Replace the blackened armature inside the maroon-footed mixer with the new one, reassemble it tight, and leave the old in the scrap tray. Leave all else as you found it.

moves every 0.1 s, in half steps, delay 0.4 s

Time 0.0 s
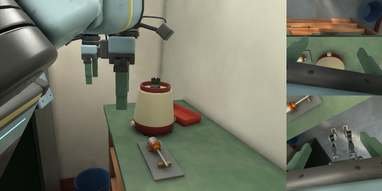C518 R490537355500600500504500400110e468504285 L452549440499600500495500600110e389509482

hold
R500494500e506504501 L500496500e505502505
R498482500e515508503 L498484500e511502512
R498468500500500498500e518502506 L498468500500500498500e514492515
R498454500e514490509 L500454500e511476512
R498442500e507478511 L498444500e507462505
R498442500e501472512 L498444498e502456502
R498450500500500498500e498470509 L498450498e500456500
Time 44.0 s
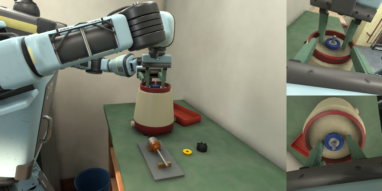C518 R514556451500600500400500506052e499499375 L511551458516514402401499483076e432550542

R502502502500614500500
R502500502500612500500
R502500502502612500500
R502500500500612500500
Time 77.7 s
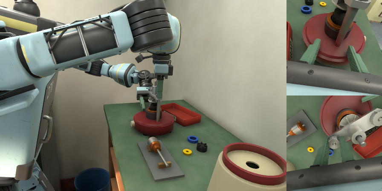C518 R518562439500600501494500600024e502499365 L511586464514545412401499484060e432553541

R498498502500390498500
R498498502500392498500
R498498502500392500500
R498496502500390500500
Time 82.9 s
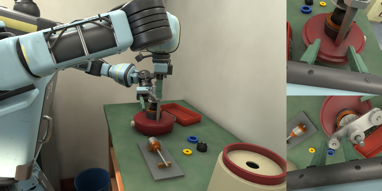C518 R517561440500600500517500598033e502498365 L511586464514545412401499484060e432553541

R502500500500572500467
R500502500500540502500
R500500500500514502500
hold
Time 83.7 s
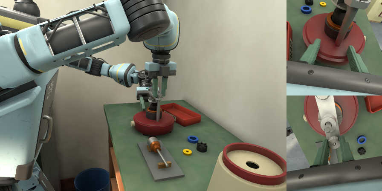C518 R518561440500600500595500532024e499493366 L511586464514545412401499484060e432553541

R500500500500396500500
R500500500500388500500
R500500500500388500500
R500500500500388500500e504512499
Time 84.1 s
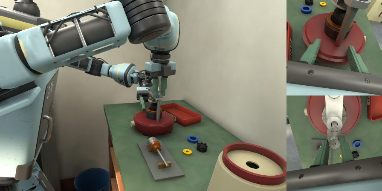C518 R518561440500600500582500557024e500494366 L511586464514545412401499484060e432553541

R500500502500386500500
R500500502500386500500
R500500502500386500500
R500500502500388500500
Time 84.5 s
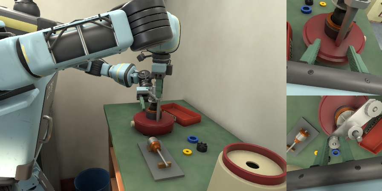C518 R517561439500600500515500599024e502498365 L511586464514545412401499484060e432553541

R500500502500388500500
R500500502500386498500
R499500504500386498500
R499500504500388498500
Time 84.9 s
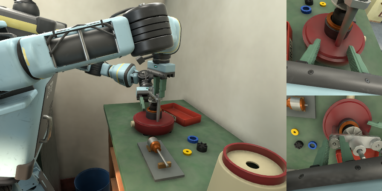C518 R518561439500600500436499577024e502501364 L511586464514545412401499484060e432553540

R499500504500386500500e502506502
R499500504500386500500
R499500504500386500500
R498500502500386500500
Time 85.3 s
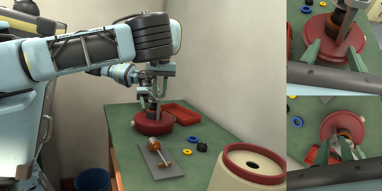C518 R518561439500600500400500505024e503505364 L511586464514545412401499484060e432553540

R497498503500388500500
R497498503502388500500
R497498503502386500500
R497498503500386500500e500504500
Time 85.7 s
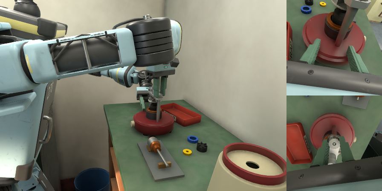C518 R518561439500600500430500429024e504507364 L511586464514545412401499484060e432553541

R497498503500386500500
R497498503500386500500
R496498501500390500500
R496498501500406500500
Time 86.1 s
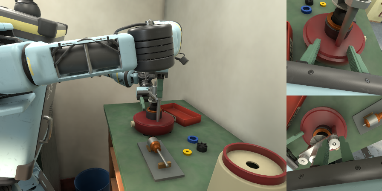C518 R518561439500600500505500400024e504510364 L511586464514545412401499483060e432553541

R498498500500428500500
R498498500500460500500
R498498500500486500500
hold
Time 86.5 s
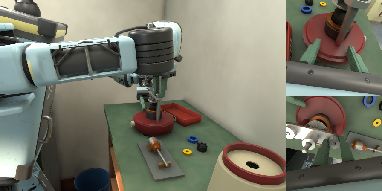C518 R518561439500600500576500435024e505511364 L511586464514545412401499483060e432553541

hold
R498498500500500500510
R498498500500500500509
hold
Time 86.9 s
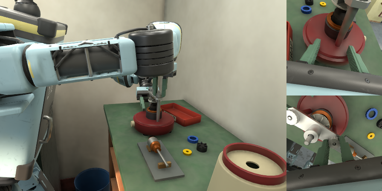C518 R518561440500600500590500456024e505512364 L511586464514545412401499484060e432553541

hold
R502504502500516500500
R502502502500542502500
R502502500500570502500e498490500
R502500500500594500500
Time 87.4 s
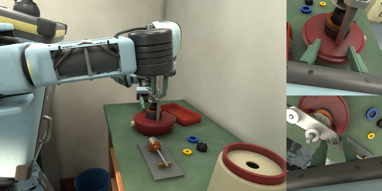C518 R517561440500600500590500457033e505512364 L511586464514545412401499484060e432553541

R502500502500606500500
R500502502500612500500
R502500502500614500500
R502500500500614500500
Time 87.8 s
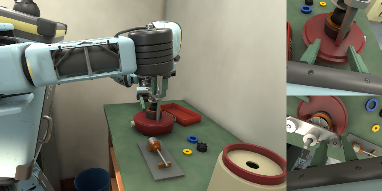C518 R517561439500600500574500433033e505511364 L511586464514545412401499483060e432553541

R502502500500612502500e498486498
R500502500500612502500
R502500502500614500500
R502500502500614500500
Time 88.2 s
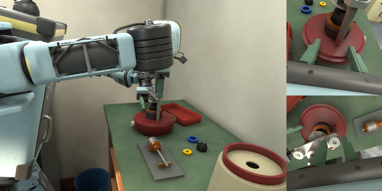C518 R517561440500600500502500400033e504509364 L511586464514545412401499484060e432553540

R502500502500612500500
R500500502500612500500
R500500502500612500500
R502502500500614500500e498482498
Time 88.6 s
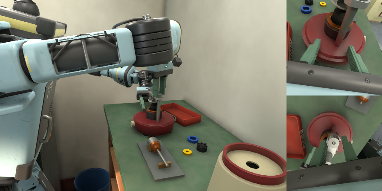C518 R517561439500600500427500431033e504507364 L511586464514545412401499484060e432553540

R502502500500614500500
R502500500500612500500
R500498502500612500500
R502502502500614500500
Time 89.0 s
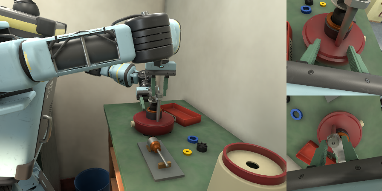C518 R517561440500600500400500507033e503505364 L511586464514545412401499484060e432553540

R502502502500614500500
R502500500500612500500e493478504
R500500502500612500500
R500500502500612500500
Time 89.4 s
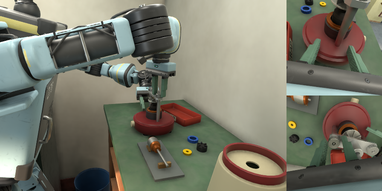C518 R517561439500600500439500579033e503502364 L511586464514545412401499483060e432553541

R502504500500614502500
R502500500500614500500
R502500500500602500500
R502502502500584500500
